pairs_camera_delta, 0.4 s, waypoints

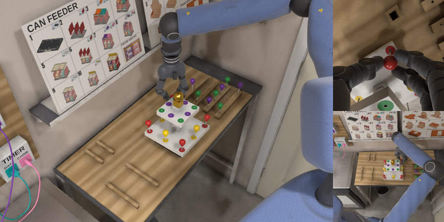R 24 -61 1383, 3 73 69, 96 -22 19, 13, tips 0 -18 176, 15 18 178, -15 16 177. Base. Camera 1091, 1 -70 -71

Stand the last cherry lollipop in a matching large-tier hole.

position x=+0 y=-8 z=-8 grip=-13 thumb thumb_x=+0 thumb_y=+8 thumb_z=-3 index index_x=+0 index_y=-8 index_z=-3 middle middle_x=+0 middle_y=-4 middle_z=-1 | base forward=+0 left=+0 turn_left=+0.0
